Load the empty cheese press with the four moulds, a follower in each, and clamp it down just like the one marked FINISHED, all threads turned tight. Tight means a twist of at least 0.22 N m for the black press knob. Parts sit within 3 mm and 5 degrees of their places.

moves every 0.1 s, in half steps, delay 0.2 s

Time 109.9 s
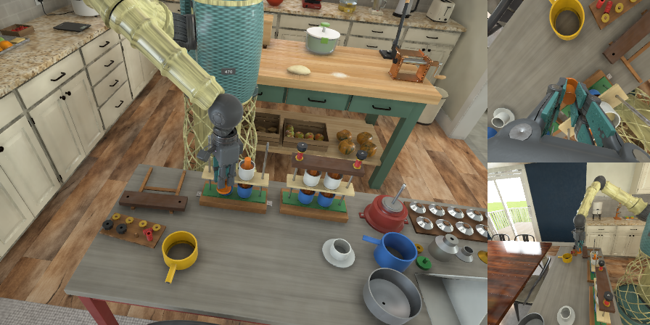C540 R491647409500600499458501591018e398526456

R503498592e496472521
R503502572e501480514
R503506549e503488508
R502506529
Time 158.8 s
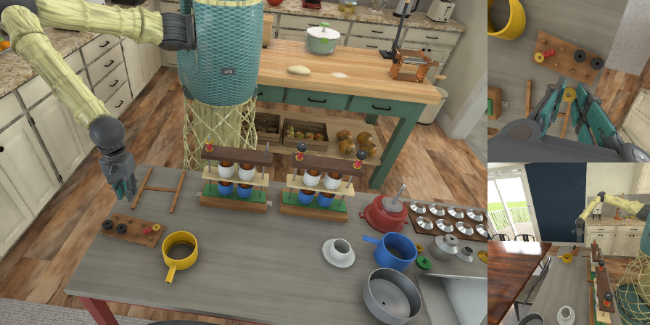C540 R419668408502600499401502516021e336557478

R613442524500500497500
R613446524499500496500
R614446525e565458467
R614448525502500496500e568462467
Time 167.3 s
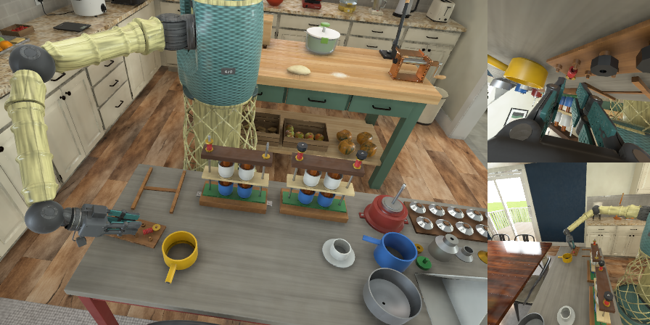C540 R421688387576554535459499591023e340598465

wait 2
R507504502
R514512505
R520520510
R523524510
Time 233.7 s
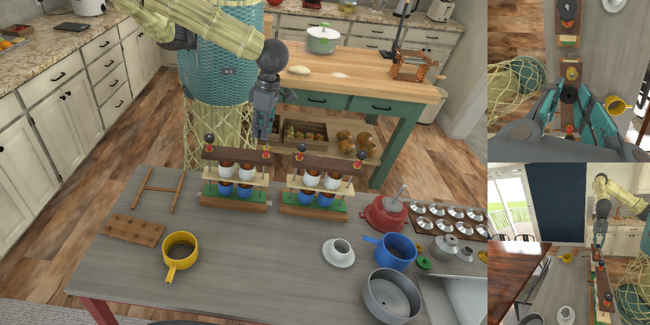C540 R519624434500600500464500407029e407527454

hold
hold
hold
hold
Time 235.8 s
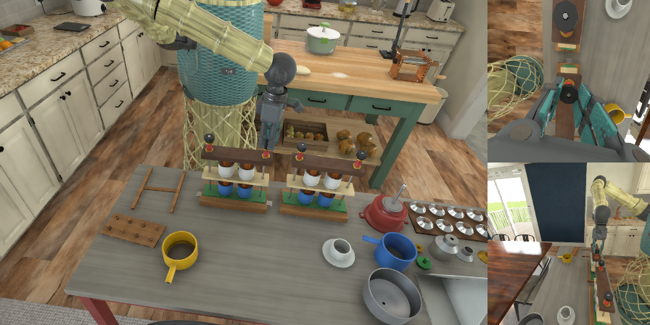C540 R524632432499600500468500405029e414531450

R500504500502544499500
R500504500502590499500
R500504500501610502500
R500504500501614502500e531452529
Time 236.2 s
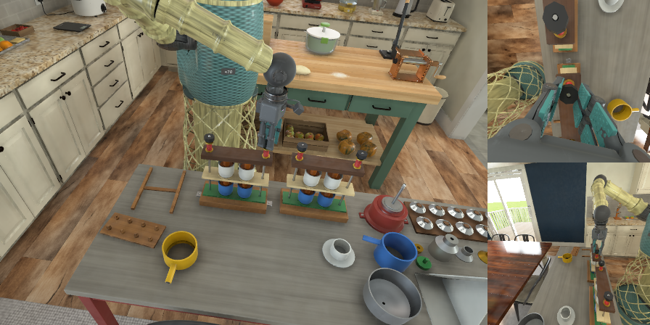C540 R524632432500600500440500420029e416527452

R500504500501616502500
R500504500501616502500
R501504502501616502500e544446540
R501504502500614503500
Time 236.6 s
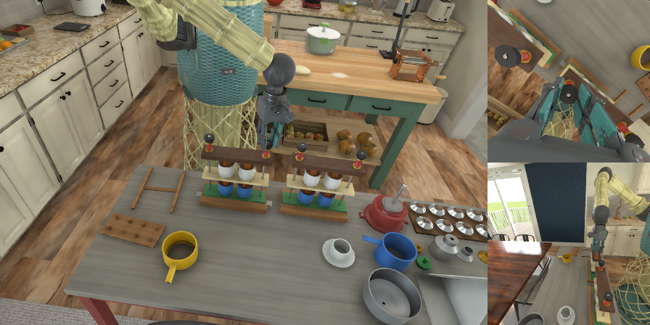C540 R524632432501600501400501492029e423516459

R501502502500614503500
R501502502501616502500
R501502502501616502500
R501502502500614503500
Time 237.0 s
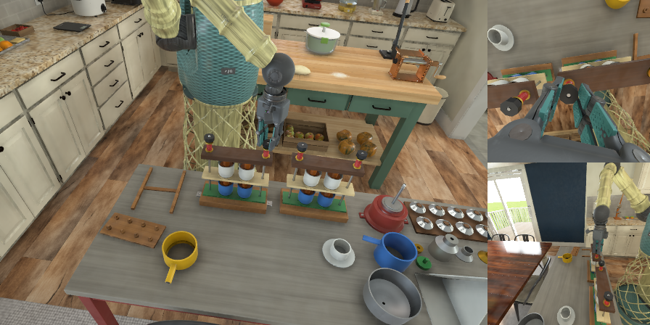C540 R524632432501600501428501570029e433505469

R501502502501614504500e571460559
R501502502502614503500
R501502502501614502500
R501502502501614502500
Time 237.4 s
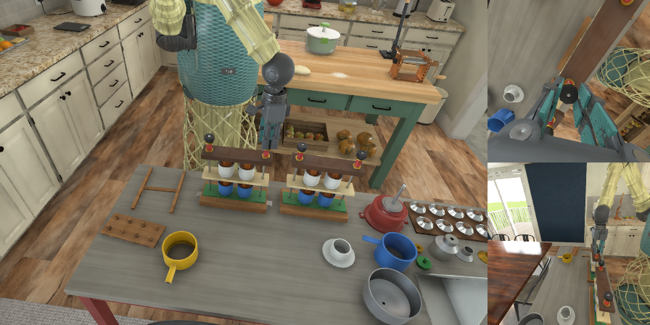C540 R524632432501600500505500600029e447496482

R501502502501614502500
R501502502501614502500
R501502502501606502500
R501502502501596502500e568498548
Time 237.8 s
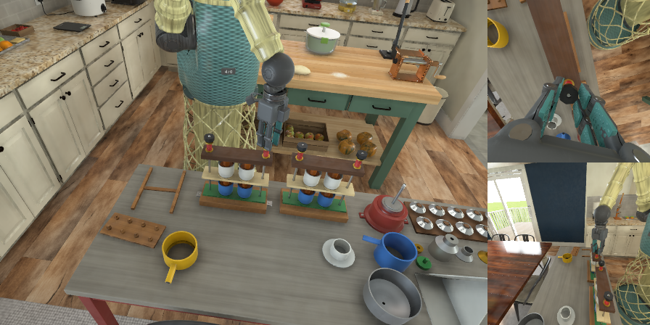C540 R524632432501600499578499562029e464491495

R501502502501592502500e542500528
R501502502501592502500e519502511
R501502502501590502500e510502503
R501502502501590502500e507502499
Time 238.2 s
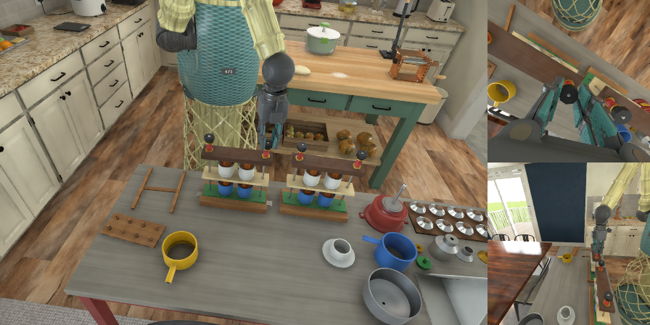C540 R524632432501600499600499496029e473490502

R501502502502592503500e498502494
R501502502502592503500e497504492
R501502502501590502500e499504496
R501502502503590500500e503502498
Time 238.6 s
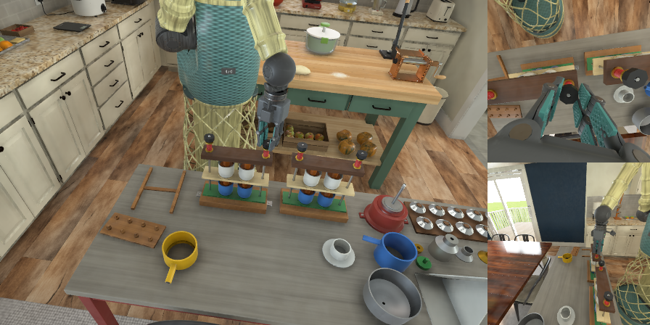C540 R524632432500600499576500435029e473491502

R501502502503592500500e504502499
R501502502501592502500e502502499
R501502502501590502500e500502497
R501502502500590500500e500502497
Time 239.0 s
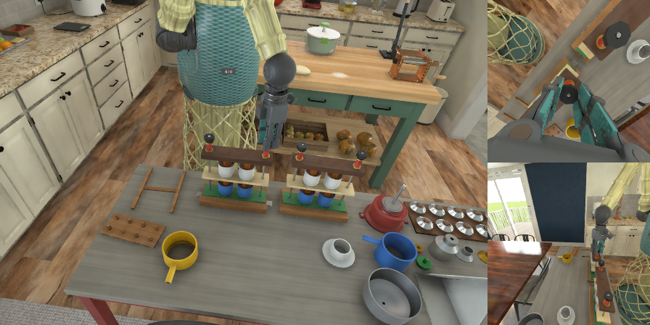C540 R524632432499600500518500402029e474491502

R501502502500592500500e500500497
R501502502502592499500e496502495
R501502502502590499500e498502497
R501502502500570500500e503502500
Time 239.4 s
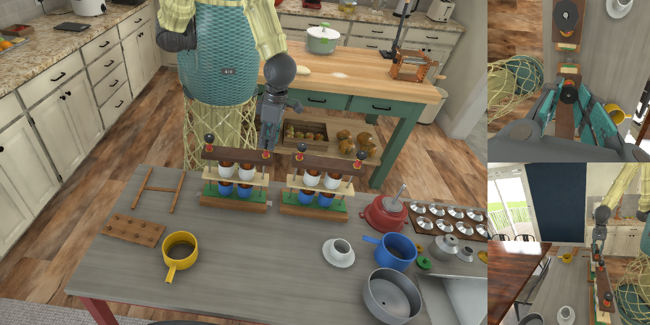C540 R524632432500600500452500412029e474491502

R501502502500536500500
hold
hold
R501502502502500499511
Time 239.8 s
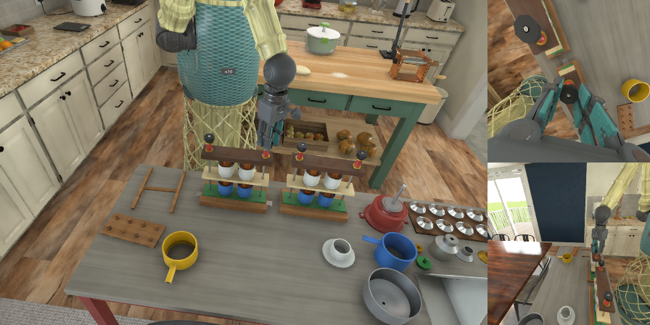C540 R524632432500600500426500432029e475491502

hold
hold
hold
R500498500500494500500
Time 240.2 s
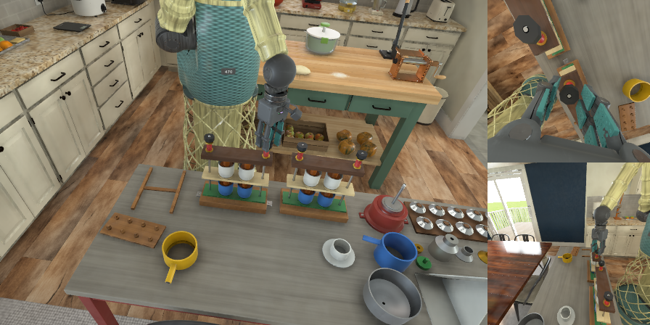C540 R525632432500600501426500433040e474491502

R500498500500458500500
R500500500500414500500e440502456
R497500500499392498500
R497500500499388498500e419510439
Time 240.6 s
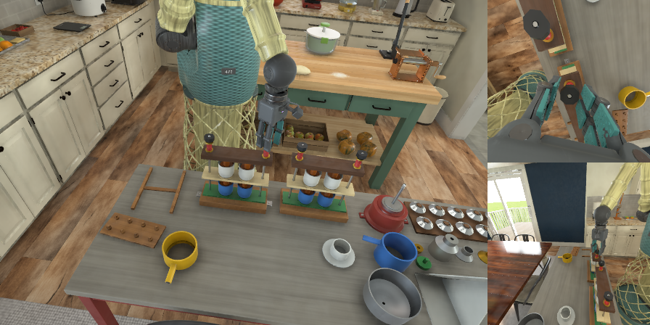C540 R525632432500600500451500413040e468491497

R501500502499386498500
R503500500500386500500e422524436
R502500499500388500500
R499498498500388500500e426534438
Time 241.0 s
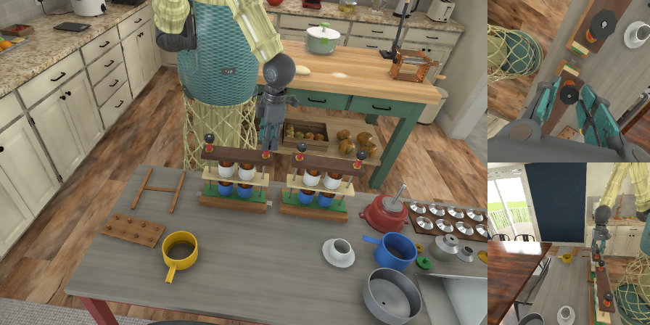C540 R524632432500600500533500405040e452495484

R498500501502388499500
R501500502502388499500e432544442
R500500500500388500500e437548445
R500500500499388498500
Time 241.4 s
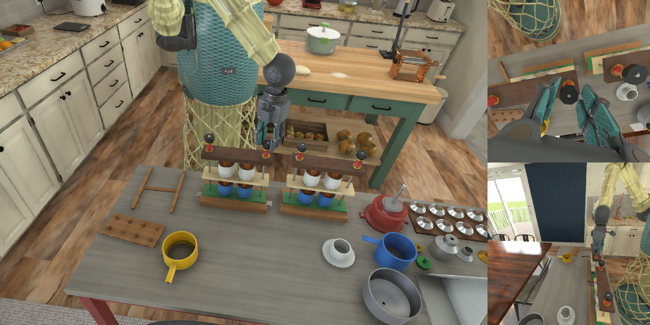C540 R524632432500600500592500461040e437503472

R500500500499388498500e446552451
R501500502500388500500
R501500502500388500500e455556456
R503500500500388500500
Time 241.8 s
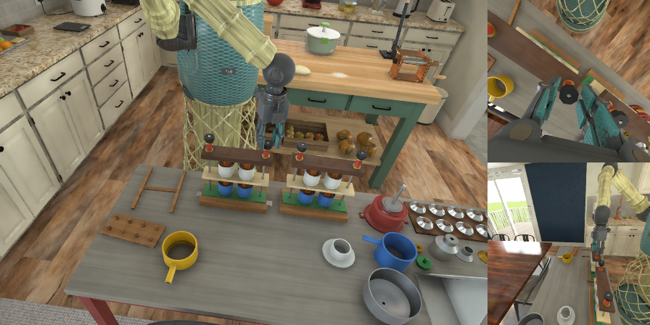C540 R524632432500600500591500542040e425513461

R500500500500388500500e462556461
R500500500500388500500
R500502500500388500500e470554468
R500500500499388498500
